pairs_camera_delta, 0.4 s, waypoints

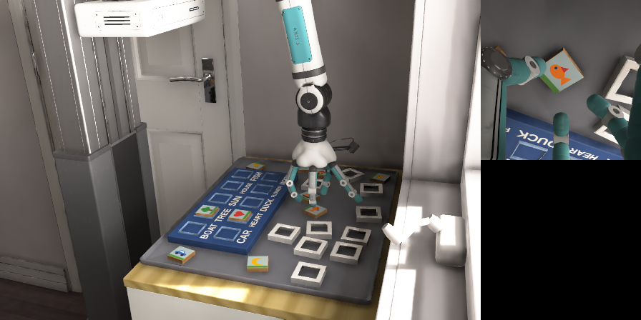R 184 87 1236, 6 92 38, -73 30 -61, 57, tips 0 -36 147, 108 -35 134, 21 30 147, -22 30 147, -111 -36 131. Camera 612, -6 -93 -37

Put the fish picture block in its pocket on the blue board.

position x=+1 y=+36 z=+15 grip=+1 thumb thumb_x=+0 thumb_y=+0 thumb_z=+0 index index_x=+4 index_y=-1 index_z=-4 middle middle_x=+0 middle_y=+0 middle_z=+0 ring ring_x=+0 ring_y=+0 ring_z=+0 little little_x=-2 little_y=-1 little_z=-2
